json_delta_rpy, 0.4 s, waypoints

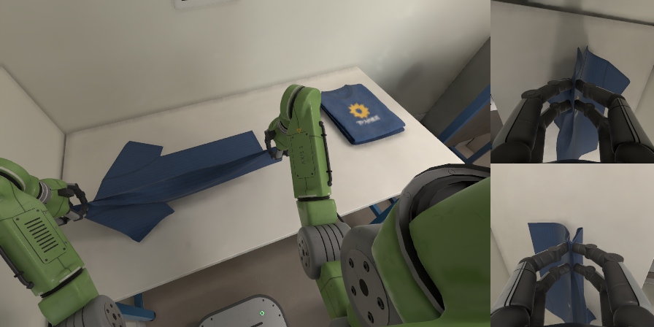R 521 -282 198, 30 0 -95, -95 0 -30, 2, tips 18 -11 146, 18 7 143, -18 8 144, -18 -10 145. L 519 310 198, 30 0 -95, 95 0 30, 1, tips 18 10 145, 18 -7 144, -18 -7 144, -18 8 145. Base. Head -20 54. Camera 101 -25 789, 55 -20 -81, -34 -94 0

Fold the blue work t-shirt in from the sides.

{"right": {"position": {"x": 0.0, "y": 0.6, "z": 3.4}, "rotation": {"roll": 0.4, "pitch": -0.4, "yaw": 0.0}, "grip": 0.00, "thumb": {"thumb_x": 0.1, "thumb_y": 22.3, "thumb_z": -12.6}, "index": {"index_x": 0.0, "index_y": -27.8, "index_z": -17.4}, "middle": {"middle_x": 0.0, "middle_y": -28.7, "middle_z": -17.6}, "ring": {"ring_x": 0.0, "ring_y": 30.6, "ring_z": -18.9}}, "left": {"position": {"x": 0.4, "y": 0.5, "z": 3.3}, "rotation": {"roll": -0.1, "pitch": -0.6, "yaw": 0.0}, "grip": 0.00, "thumb": {"thumb_x": 0.0, "thumb_y": -20.7, "thumb_z": -11.3}, "index": {"index_x": 0.0, "index_y": 29.0, "index_z": -18.0}, "middle": {"middle_x": 0.0, "middle_y": 28.6, "middle_z": -17.9}, "ring": {"ring_x": 0.0, "ring_y": -31.3, "ring_z": -19.3}}, "base": {"forward": 0.1, "left": 0.0, "turn_left": 0.0}}
